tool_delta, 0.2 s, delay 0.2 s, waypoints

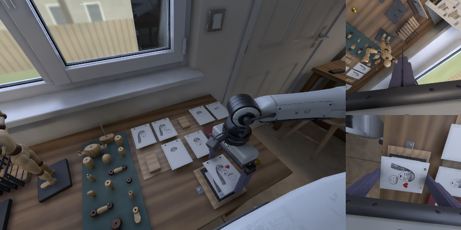R 175 486 218, 5 99 -12, -41 13 90, 123. L -525 117 128, -12 93 35, -98 -18 12, 2. Base. Camera 570, 0 70 71, 100 0 0

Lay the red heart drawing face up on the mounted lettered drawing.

R500500500500500500497 L463413466504479553498 B499500500
